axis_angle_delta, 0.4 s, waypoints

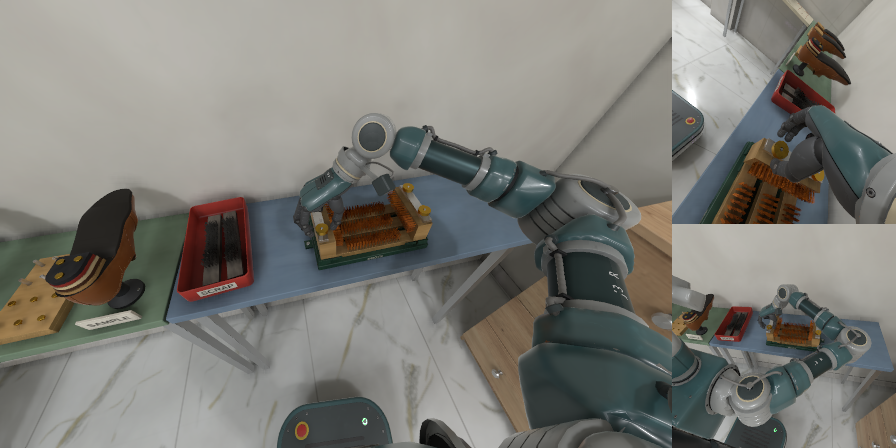R 461 -15 920, 0 0 -100, -12 99 0, 36, tips 15 21 125, 23 72 126, 6 72 125, -10 40 66, -21 39 59. Base. Camera 132 -12 1300, 66 -7 -75, -11 -99 0

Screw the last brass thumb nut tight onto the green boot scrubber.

position: 0.1 0.0 -0.1; rotation: -0.68 -0.74 0.02 0.4; gripper: 2.5; thumb: 0.0 0.6 -0.1; index: 0.0 -0.3 -0.1; middle: 0.0 -0.2 0.0; ring: 0.0 0.0 0.0; little: 0.0 0.0 0.0
base: 0.0 0.0 0.0
